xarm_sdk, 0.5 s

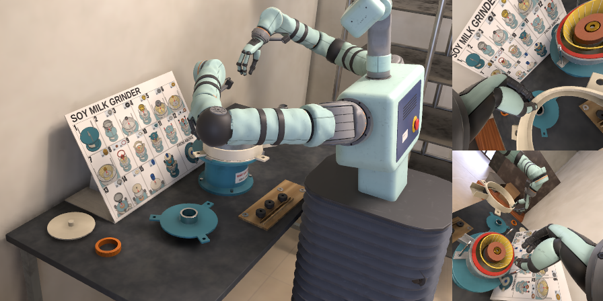R 517 -101 386, 4 17 -99, 17 97 17, 22, tips 13 22 104, 18 57 106, 3 56 105. L 462 226 285, -42 -2 -91, -90 -5 42, 0, tips 14 -32 104, 18 -44 105, 4 -44 106. Base. Camera -315 1410 978, 45 -76 -46, -85 -53 5
right.set_servo_cartesian([517.4, -100.6, 385.7, 170.2, 0.4, 169.9])
right.set_gripper_position(234)
right.move_thumb(12.5, 21.6, 104.4)
right.move_index(17.8, 56.6, 105.6)
right.move_middle(3.3, 56.3, 105.2)
left.set_servo_cartesian([462.0, 226.2, 285.0, 154.9, 0.0, -87.1])
left.set_gripper_position(0)
left.move_thumb(13.6, -32.4, 104.2)
left.move_index(18.2, -44.3, 104.7)
left.move_middle(3.9, -43.7, 105.6)
base.move(0.0, 0.0, 0.0)

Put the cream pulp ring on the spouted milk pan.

right.set_servo_cartesian([517.4, -101.1, 385.7, 170.2, 0.4, 169.9])
right.set_gripper_position(236)
right.move_thumb(13.1, 21.2, 104.3)
right.move_middle(3.3, 56.1, 105.1)
left.set_servo_cartesian([512.7, 130.2, 328.3, 154.8, -0.1, -66.9])
left.move_thumb(13.7, -47.2, 98.3)
left.move_index(17.3, -36.9, 101.7)
left.move_middle(3.3, -37.7, 102.6)
base.move(0.1, 0.2, 0.0)
